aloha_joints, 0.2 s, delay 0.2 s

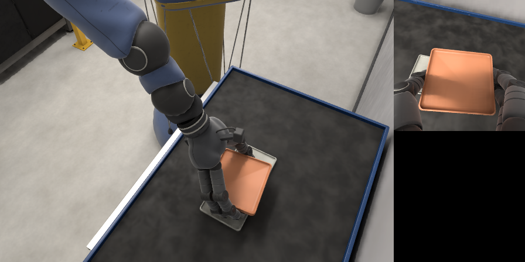R joints -56 144 39 106 -22 7 -163, 877 -140 42, 36 43 -83, 80 -60 4, 126, tips 0 -75 178, 15 74 179, -15 73 179. Torso joints 680. Camera 1174 -307 697, -57 14 -81, 25 97 -1
[-0.980, 2.514, 0.680, 1.851, -0.377, 0.126, -2.843, 0.83, 0.000, -0.075, 0.178, 0.015, 0.074, 0.179, -0.015, 0.073, 0.179, 0.680]

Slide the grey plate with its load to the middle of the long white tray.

[-0.989, 2.530, 0.708, 1.920, -0.429, -0.017, -2.704, 0.73, 0.000, -0.044, 0.178, 0.015, 0.050, 0.180, -0.015, 0.048, 0.180, 0.682]
